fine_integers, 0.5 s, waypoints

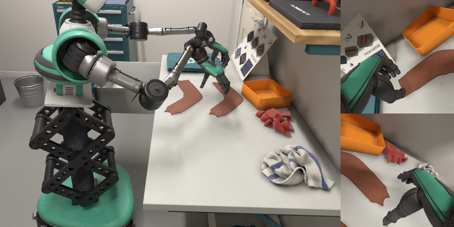R 618 -154 929, 2 -2 -100, 80 -60 3, 96, tips 15 -12 123, 21 106 124, 4 106 125, -13 107 122, -28 104 102. L 743 88 932, 3 0 -100, -100 3 -3, 37, tips 15 -21 124, 21 -73 125, 4 -73 126, -12 -74 122, -27 -76 109. Base. Camera 106 -1290 1520, 22 83 -51, 97 -25 2
61785,-15391,92886,27908,13915,180,9600,1506,-1210,12305,2110,10570,12422,397,10637,12531,-1253,10675,12160,-2815,10441,10220,74263,8833,93200,-21678,22344,-321,3718,1470,-2093,12425,2091,-7282,12504,413,-7341,12579,-1235,-7411,12167,-2739,-7608,10938,0,0,0

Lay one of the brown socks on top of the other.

61666,-15355,92984,27900,13910,203,9600,1492,-1200,12307,2112,10562,12425,393,10631,12533,-1256,10666,12164,-2815,10434,10224,74144,8863,93306,-21671,22337,-340,3750,1481,-2061,12430,2089,-7302,12507,414,-7334,12582,-1239,-7405,12165,-2729,-7608,10926,2994,-1261,367
